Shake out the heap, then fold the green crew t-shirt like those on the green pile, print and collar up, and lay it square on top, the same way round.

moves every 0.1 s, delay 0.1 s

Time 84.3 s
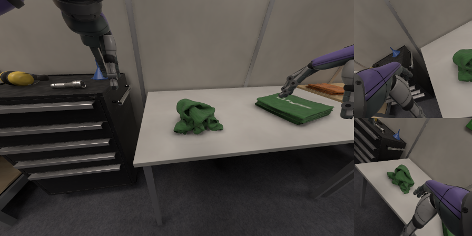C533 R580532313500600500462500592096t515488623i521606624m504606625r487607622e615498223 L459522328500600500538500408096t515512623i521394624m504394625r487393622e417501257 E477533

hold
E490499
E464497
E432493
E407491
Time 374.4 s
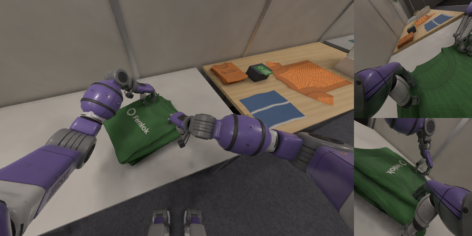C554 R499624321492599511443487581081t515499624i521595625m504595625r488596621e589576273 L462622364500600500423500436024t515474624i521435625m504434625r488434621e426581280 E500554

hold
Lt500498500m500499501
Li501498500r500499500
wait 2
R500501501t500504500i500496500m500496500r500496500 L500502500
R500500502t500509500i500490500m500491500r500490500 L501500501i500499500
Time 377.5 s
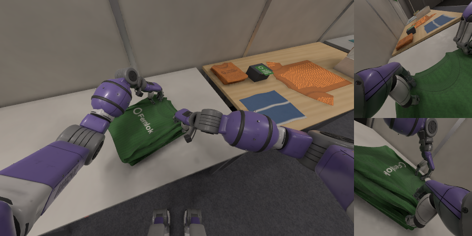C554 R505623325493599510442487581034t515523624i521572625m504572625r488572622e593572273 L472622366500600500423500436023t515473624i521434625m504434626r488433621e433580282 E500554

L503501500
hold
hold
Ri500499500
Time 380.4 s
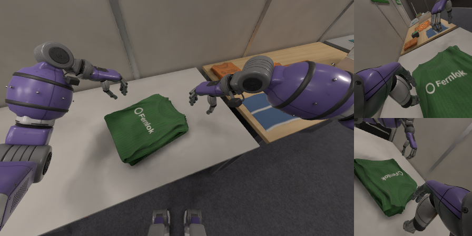C554 R525591329496600503421495561060t515510624i521584625m504585625r488585622e609547272 L432591344500600501425501434024t515473624i521433625m504434626r488433621e402575265 E500554

R509493510499493498500 L461496480
R508494510498493498500 L460496479500499500500
R508495511498493498500 L458497478500498500500
R507496511499494499500 L459498478499498500500
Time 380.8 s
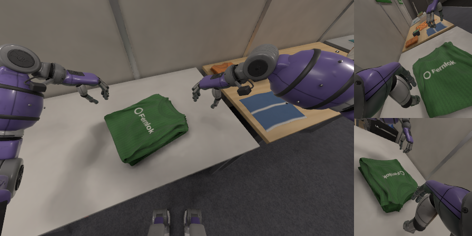C554 R529588333499600501415498552060t515510624i521584625m504585625r488585622e607545274 L415589335500600501427501432024t515473624i521433625m504434626r488433621e393573255 E500554

R505498508499495499500 L468499483
R504499506499496499500 L478500488
L489500494
L496500498
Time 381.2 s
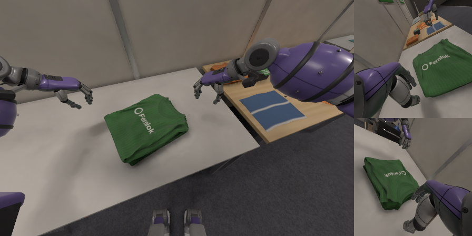C554 R531587336500600500412500547060t515510624i521584625m504585625r488585622e606545276 L405589330500600500427500431024t515473624i521433625m504434626r488433621e390571249 E500554

hold
L500500500500499500500
hold
hold
R500502500 L500502500
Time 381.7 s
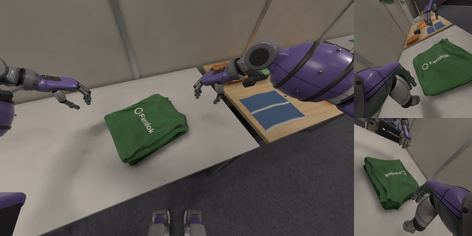C554 R531587336500600500412500547060t515510624i521584625m504585625r488585622e606545276 L404589329500600500428500431024t515473624i521433625m504434626r488433621e389571249 E500554

R500508500e499512501 L500508500e499505500
R500518500499500500500e498530502 L500517499499500500500e495511498
R500526499e498544503 L500525499e492516497
R500527499e497547502 L500527500499500500500e492518497
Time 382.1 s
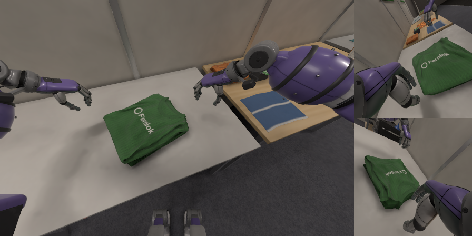C554 R531589335500600499412500547060t515510624i521584625m504585625r488585622e606548275 L404590328500600499428499431024t515473624i521433625m504434626r488433621e389570247 E500554

R500523500e497541502 L500524500e493517497
R500520500e498535503 L500519500e494516497
R500520500e497535503 L500520500501500500500e494517497
R500517501e497533503 L500517501e494515498
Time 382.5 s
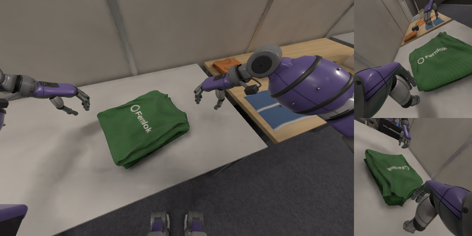C554 R531589329500600499412500547060t515510624i521584625m504585625r488585622e605558270 L404590322500600498428499431024t515473624i521433625m504434626r488433621e385568240 E500554

R500513501501500500500e496532503 L500514501501500500500e493513499
Re496525503 Le494506499
L500500500
hold
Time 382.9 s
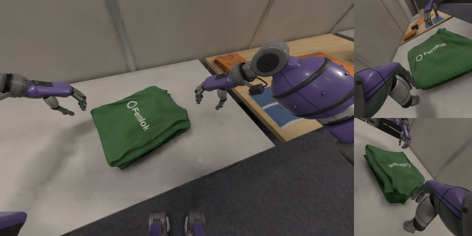C554 R531585327500600500412500547060t515510624i521584625m504585625r488585622e604559269 L404586320500600500428500431024t515473624i521433625m504434626r488433621e383562237 E500554

hold
hold
R500500496500496500500t500499500i500501500r500501500 L502501506500501500500t500501500i500499500m500498500r500499500
R500500491500492500500t500493500i500507500m500506500r500506500 L504500514t500507500i500493500m500493500r500493500
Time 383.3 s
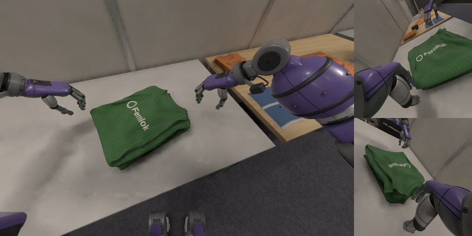C554 R531585327500600500412500547060t515509624i521584625m504585625r488585622e604559269 L404586321500600500428500431024t515473624i521433625m504434626r488433621e383563238 E500554

R499500486500488500500t500488500i500512500m500511500r500512500 L506499521t500512500i500488500m500488500r500488500
R498501482500484500500t500489500m500511500 L508500525500501500500t500516500i500484500m500485500r500484500
R497501481500482500500i500506500 L510500527501502500500t500517500i500483500m500483500r500485500
R497501482500483500500i500502500 L512500526t500518500i500483500m500483500r500483500
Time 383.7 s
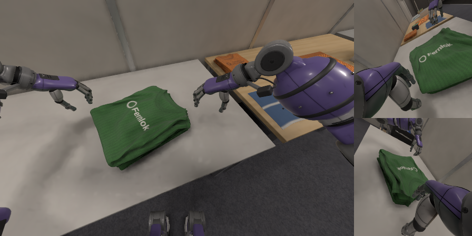C554 R530585320500600500404500528082t515498624i521596625m504596625r488596622e605559267 L407586330500600499426500432053t515487624i521419625m504419626r488418622e386563249 E500554

R495500482500483500500 L513500526500501500500t500514500i500488500m500487500r500487500
R494500482500483500500 L514500526500501500500t500508500
R493500484500483500500 L515499524501501500500
R492500485500483500500 L517500523501502500500
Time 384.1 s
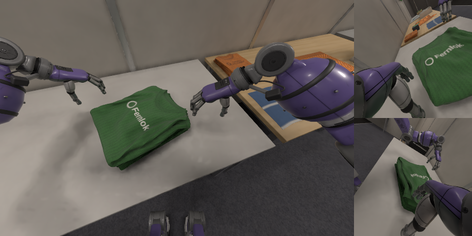C554 R528585313500600501400500503085t515497624i521597625m504597625r488597622e604560268 L413586341500600499425500434084t515503625i521404625m504404626r488403622e392564260 E500554

R491500486499483500500 L518500523
R490501487499483500500 L519500522
R487502486500483500500 L521501523500501500500
R484503486500483500500 L524503523
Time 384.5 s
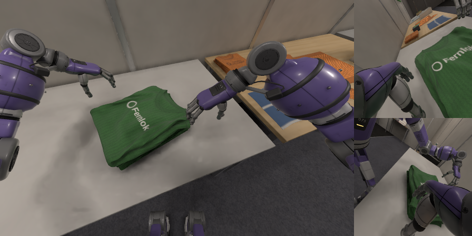C554 R525585307500600500402500481085t515497624i521597625m504597625r488597622e601561271 L420586349500600500424500435085t515503625i521404625m504403626r488403622e397563268 E500554

R482504486500483500500 L527504523501501500500
R481506485500482500500 L530505524
R481507486500483500500 L529506523
R481508487500483499500 L528507521500501500500
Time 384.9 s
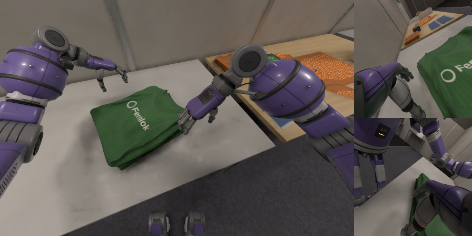C554 R516587300500600501412500453085t515497624i521597625m504597625r488597622e592564277 L433588361501600500423500436085t515503625i521404625m504403626r488403622e409562280 E500554

R483509489500483500500 L526508519
R485511491500484500500 L523510517501501500500
R488514493499486500500 L518513513
R491516495500488500500 L515515510
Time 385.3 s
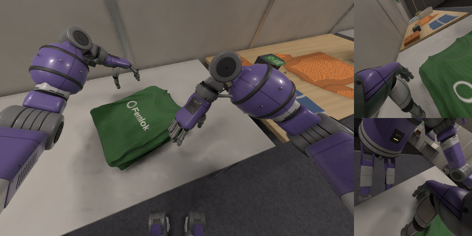C554 R509591296500600500426500433085t515497624i521597625m504597625r488597622e584567281 L443592369501600500422500437085t515503625i521404625m504403626r488403622e417561286 E500554

R494523496500492500500 L511524508
R495530497500494500500 L509531506
R497527499500496500500 L506528504
R499520499 L503520502
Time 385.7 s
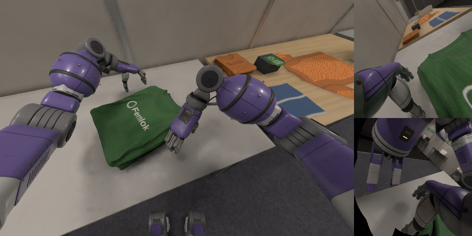C554 R506602294500600500434500425085t515497624i521597625m504597625r488597622e581571280 L448602372501600500422500437085t515503625i521404625m504403626r488403622e422564287 E500554

R500510500 L501511501
L500504500
hold
hold
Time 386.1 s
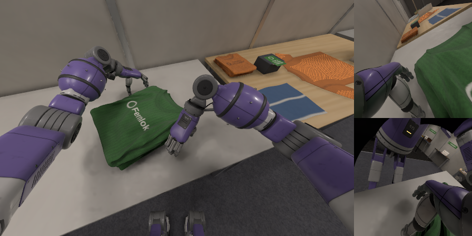C554 R506606294500600500435500424085t515497624i521597625m504597625r488597622e581572279 L449606372501600500422501437085t515503625i521404625m504403626r488403622e423565287 E500554

R498500502 L502500497
R496500505 L504500495
R494500508500499500500 L505500492
R494500509 L506500491
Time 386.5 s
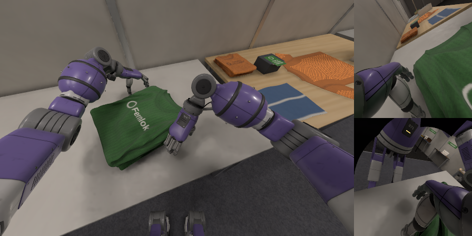C554 R505606296500600500435500424085t515497624i521597625m504597625r488597622e579572280 L450606370500600500422501437085t515503625i521404625m504403626r488403622e422567285 E500554

R494500509 L506501491
R494500508 L506500492
R495500507 L505500493
R496499506 L504498494
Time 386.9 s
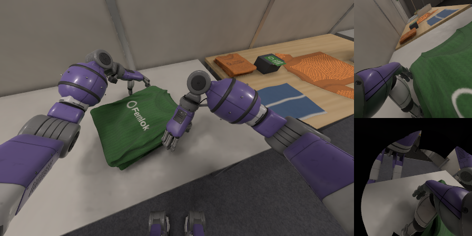C554 R503606299500600500436500424085t515497624i521597625m504597625r488597622e576571282 L452606367500600500422501437085t515503625i521404625m504403626r488403622e421569283 E500554

R496496505 L503495495
R497493504 L503492495
R497493505 L503491495i500499500
R496494505 L504493495
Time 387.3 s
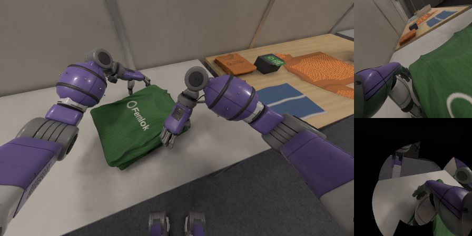C554 R501604302500600500435500424085t516497624i521597625m504597625r488597622e573570284 L454603365500600500422501437085t514503625i521403625m504403626r488403622e419570281 E500554

R496496505 L504496496
R497498504 L503498496
R498500503t496500500 Lt502500500
R499500502t494499500r499500500 L501501499
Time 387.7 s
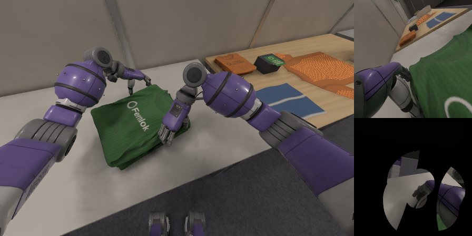C554 R500602303500600500435500424084t519497624i521597625m504597625r489598622e572569285 L455602363500600501422501437085t513503624i520403625m504403626r488403622e418570281 E500554

L501502499499501500500t503500500
Rt493499500r498500500 Li502501500
Rt492499500
Rt491498499r498499500 Lt503500500
Lt504500500i503501500
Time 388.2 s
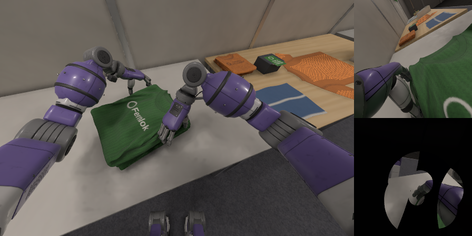C554 R500602303500600500435500424084t517497625i521597625m504597625r488598621e572569285 L455602363500600500422500437084t514503624i520403625m504403626r488403622e418570281 E500554

Rt491498499r498498500
Rt491498499
Rr498498500 Lt503501500
Rt491499499
hold
Rr498498501
Rt492499498r498497501 Li503500501
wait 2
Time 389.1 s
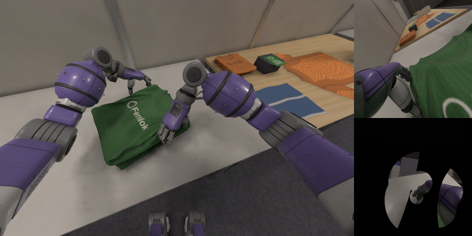C554 R500602303500600500436500424086t514496624i521597625m504597625r487598621e572569286 L455602363501600500422501437085t516503624i521403626m504403626r488403622e418570281 E500554

hold
Rt494500500 Li502501500
Rt495500500r498496501
hold
Rt496500500 Lt501500500
Rt497500500
hold
Rt498500500
Rr498496501 Li501501500
Rt499501500
Rt500501500
R500503501 L500501501t501500500
